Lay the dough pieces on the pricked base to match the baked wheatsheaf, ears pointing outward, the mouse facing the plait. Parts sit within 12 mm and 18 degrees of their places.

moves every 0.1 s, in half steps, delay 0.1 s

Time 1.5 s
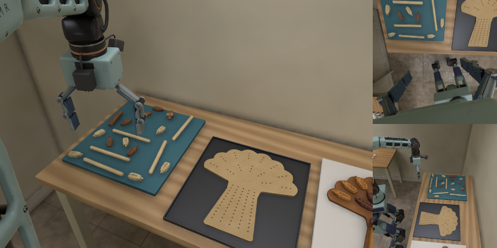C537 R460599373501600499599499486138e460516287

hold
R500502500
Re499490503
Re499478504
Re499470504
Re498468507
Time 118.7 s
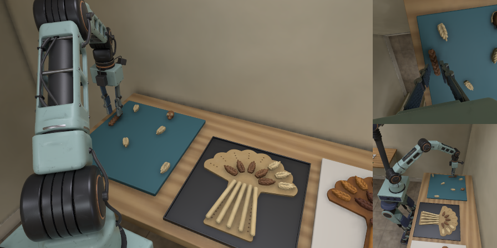C537 R434656475500600500596500473029e441547397

R499520498
R500512500
hold
hold
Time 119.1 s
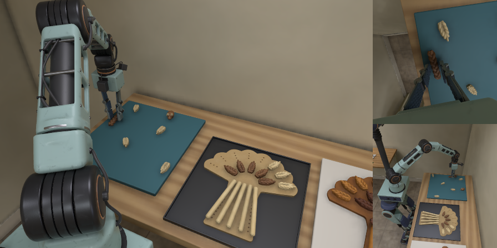C537 R434660475500600500596500473029e441548398

hold
R500500500500500500492
hold
hold
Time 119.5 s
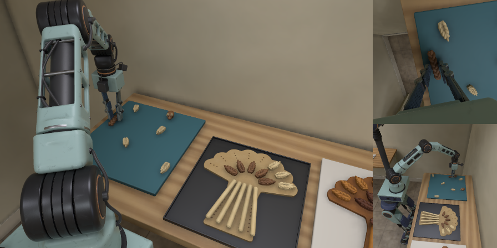C537 R434660475500600500596500473022e441548398

hold
R500492500
R499476498
R503464497
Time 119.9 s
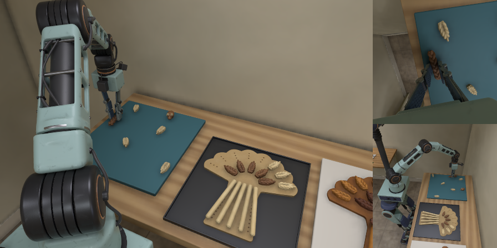C537 R434659475500600500596500473021e441548398

R508460493e497480486
R522466484500506500500
R539482467500514500500
R565492449498526501500
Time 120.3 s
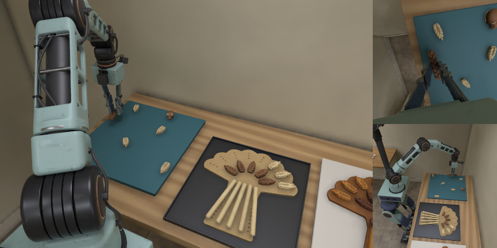C537 R439651471500600501595500468021e442540392

R585496434498534501500
R594496424500540500500
R595498422499544498500
R595500422497544499500
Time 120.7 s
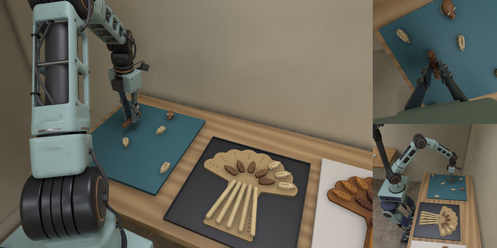C537 R458650455500600501581501442021e449529383

R599500420497546499500
R597500421498546501500
R595500422498544501500
R596500423497544499500
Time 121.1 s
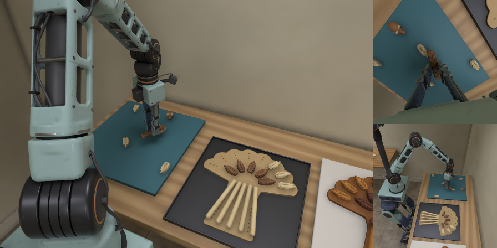C537 R479650437499600501556501417021e456522375

R597500421499546498500
R596500423500544500500
R595502422498544501500
R595504422497546499500
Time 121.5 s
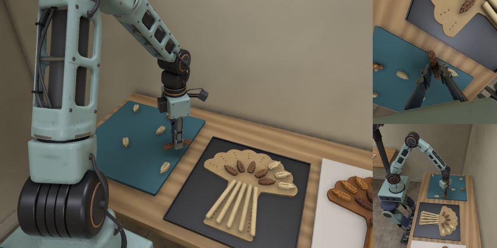C537 R500651420499600501525501403021e463519369

R596504423497544499500
R597504421499544498500
R595504422500544500500
R597504421500546500500
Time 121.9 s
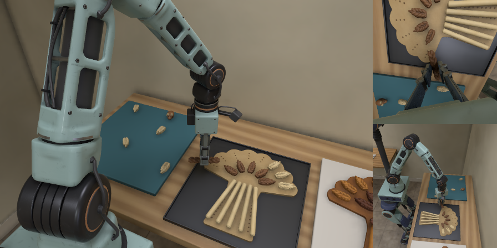C537 R521651402499600501490501400021e472518366

R597506421497542499500e539512503
R587504429497536499500e536512506
R568502446499528498500
R546500462499520498500
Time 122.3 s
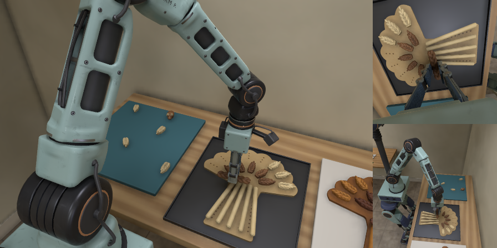C537 R539652387500600500463500407021e480520366

R526500478499510498500
R510500492499504498500
R502500499
hold
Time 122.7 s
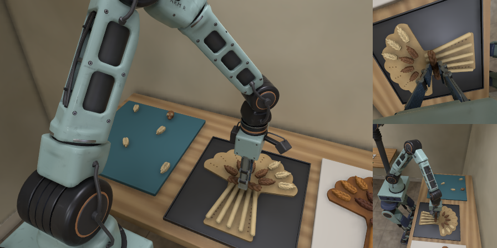C537 R543652384500600500458500409021e482521366

hold
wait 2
R499504503
R499510503
R499520503
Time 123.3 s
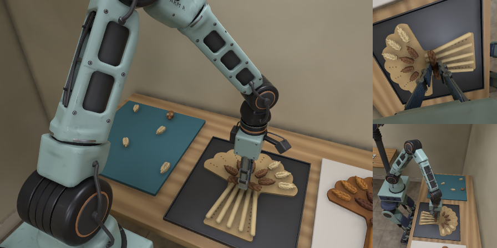C537 R543653384500600500458500409021e482521367

R500526500
R500520500
R500510500500500500506
hold
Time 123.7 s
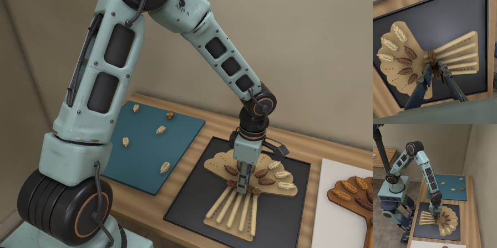C537 R543657384500600500458500409021e484523369

R500502500
hold
hold
hold
R500484500
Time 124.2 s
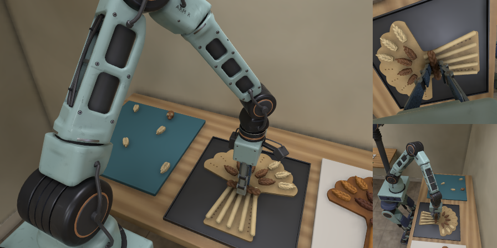C537 R543658384500600500458500409027e484523369

R498468501
R496462506
R492464513501496502509
R480476535500486500500
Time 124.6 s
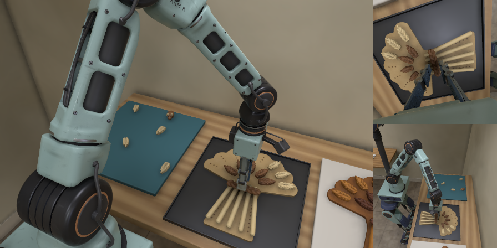C537 R542652385500600500458500409027e482521366

R466490554500474500500
R452498581500462500500
R444498599500452500500
R439500602500446500500
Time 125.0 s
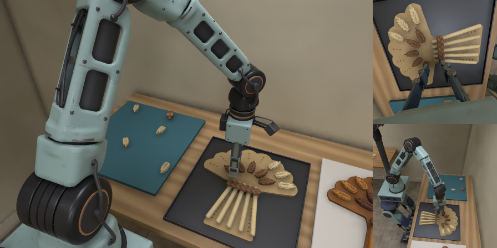C537 R534649399500600500481500402036e475520369

R437500603500442500500
R438500605500442500500
R438500605500442500500
R439500602503442501500
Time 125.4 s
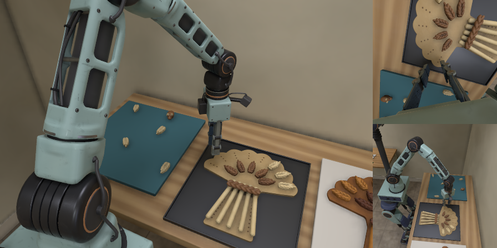C537 R521649422500600499524499403036e471524376

R441500602503442501500
R439502604502442499500
R438506605500442500500
R439510602501444502500
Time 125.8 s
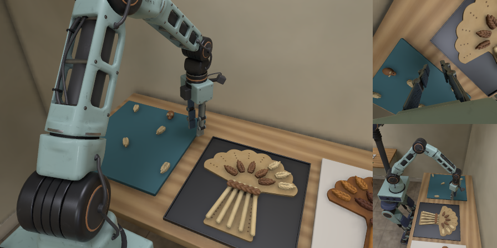C537 R507649445500600499564499423036e469531384

R439512602503444501500
R439512602502444499500
R441510602502448499500
R450506586503458501500
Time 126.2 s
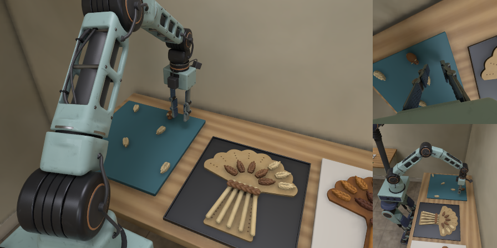C537 R494651468500600499590499457036e468544396

R463504562503468501500
R479500537503482501500
R490500520502492499500
hold
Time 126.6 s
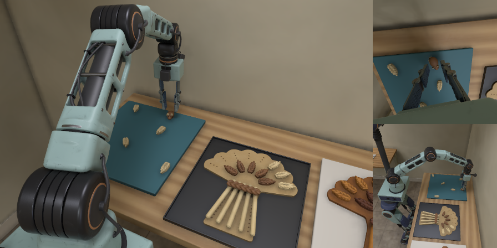C537 R487652480500600499597500476036e467552401

hold
R500500500
hold
hold
R501504497501488502500
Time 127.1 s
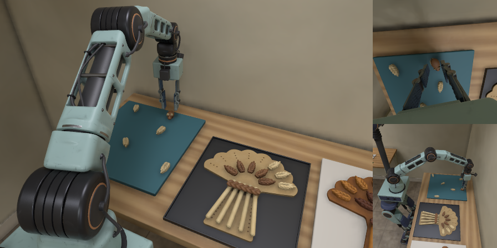C537 R487652481500600500597500477036e467552401

R502508495500476500500
R502514495500480500500
R499522498500490500500
R502528499
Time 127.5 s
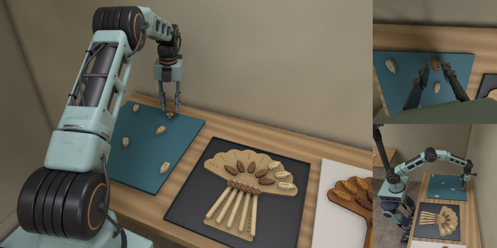C537 R487654480500600500599500489036e468553401

R500530500
R500520500
R500510500
R500504500
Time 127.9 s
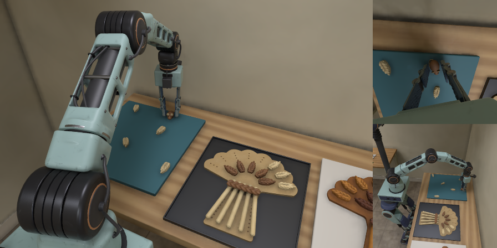C537 R487660480500600500599500490036e469555402

hold
hold
hold
R500500500500500500491
hold
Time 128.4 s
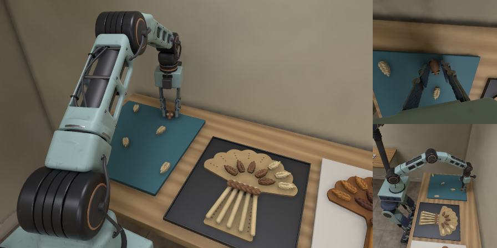C537 R487660480500600500599500490036e469555402

hold
hold
R500492500
R500478500
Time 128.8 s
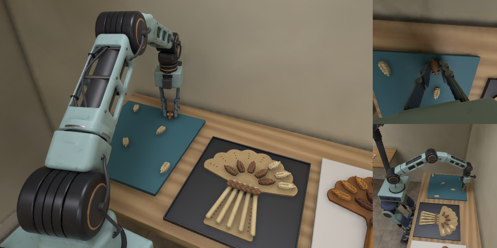C537 R487660480500600500599500490028e469555402

R501464497
R504458492
R508468480500510500500
R515482465500526500500e490462478
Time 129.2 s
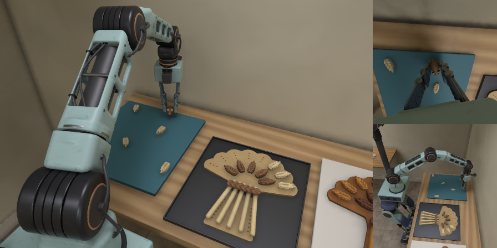C537 R488652479500600500599500489028e468549399

R523490445500542500500
R530494428500558500500
R535498420498568501500
R536500415498574501500
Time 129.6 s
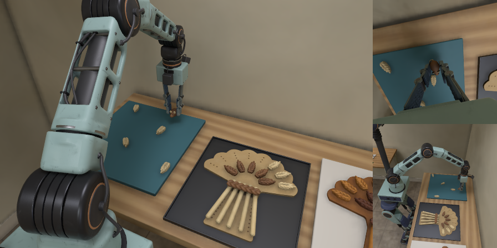C537 R493651465500600500589500454028e466538391

R534500418498574501500
R534500418498574501500
R536500415498576501500
R534500418498576501500
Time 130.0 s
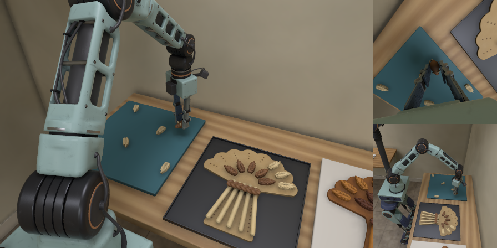C537 R501651447500600500550500413028e465529383

R536500417498576501500
R536500417498574501500
R534500418498574501500
R534500418497574499500
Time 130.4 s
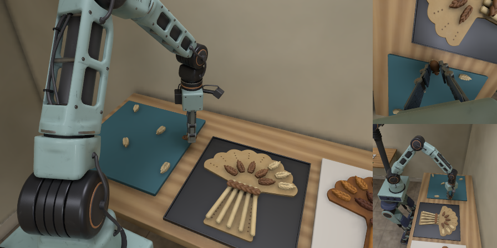C537 R509651428499600500493500400028e464523376

R534500416497576499500
R534500418500576500500
R538502414500576500500
R538502416498576501500
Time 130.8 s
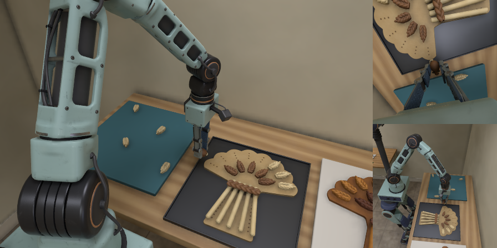C537 R516651410500600501439501421028e464520371

R534502418498574501500e500496494
R534504418498574501500
R536504415498576501500
R538504414498576501500
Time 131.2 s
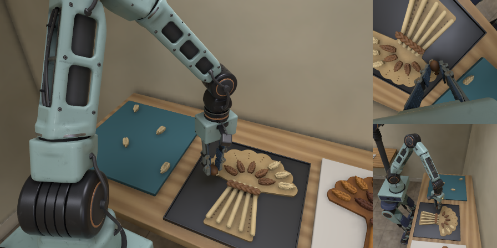C537 R523651391500600500406500467028e466519369

R536504417499574498500
R534502416497570499500
R531502425498560501500
R525502440500548500500
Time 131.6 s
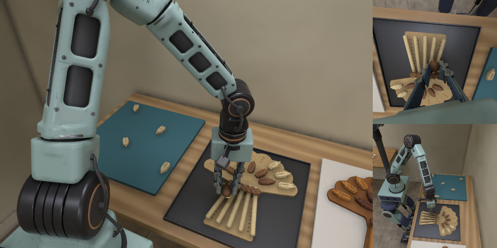C537 R531652373500600500402500521028e470519369

R517502458500532500500
R509500478497516499500
R506500492497506499500
hold
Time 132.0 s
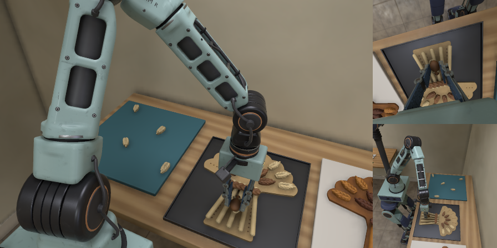C537 R534652365500600500409500541028e472520369

hold
hold
hold
hold
R496504501
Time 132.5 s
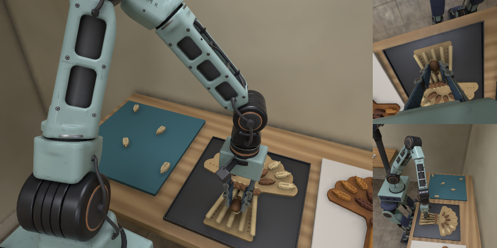C537 R534652365500600500409500541028e472520369

R495512504
R497520503
R498526501
R499520498
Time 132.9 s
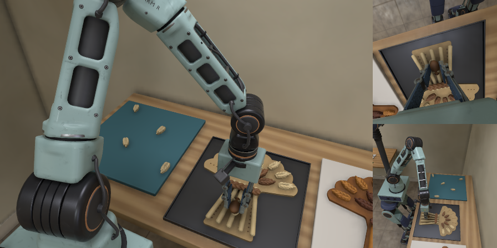C537 R534656366500600500409500541028e474521371

R499510498500500500506
R500504500
hold
hold
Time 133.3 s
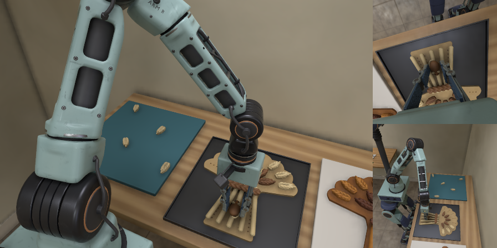C537 R534657366500600500409500541034e475522371

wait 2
R500484500
R498470501
R492462503
R484462508500498500496
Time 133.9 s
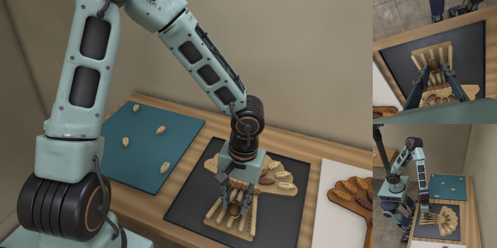C537 R533653366500600500409500541034e471519369

R462474518500488500500
R436488529500476500500
R409494543500462500500
R387496553500452500500
